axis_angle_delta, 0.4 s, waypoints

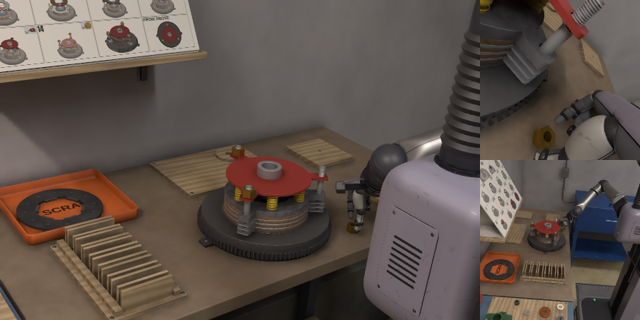R 430 -296 26, 1 0 -100, 85 -52 1, 23, tips 12 14 105, 13 64 106, 5 36 62, -8 34 56. Base. Camera -336 640 676, 71 -57 -41, -60 -80 8

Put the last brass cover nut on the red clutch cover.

position: 0.0 0.0 -1.3; rotation: 0.25 -0.36 -0.90 0.3; gripper: 2.4; thumb: 0.0 -0.1 0.0; index: 0.0 0.0 0.0; middle: 0.0 0.0 -0.1; ring: 0.0 0.0 0.0
base: 0.0 0.0 0.0
